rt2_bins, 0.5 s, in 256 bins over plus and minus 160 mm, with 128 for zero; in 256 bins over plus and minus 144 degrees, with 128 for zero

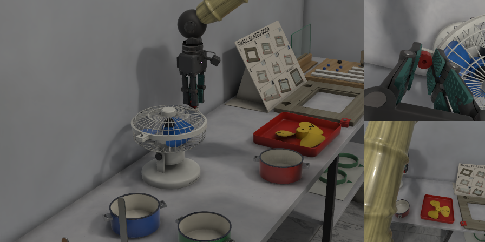R 810 -297 213, 0 0 -100, 25 97 0, 21. Camera 294 1286 822, 31 -87 -38, -95 -32 -2

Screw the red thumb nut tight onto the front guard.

0 127 127 128 128 128 77 229
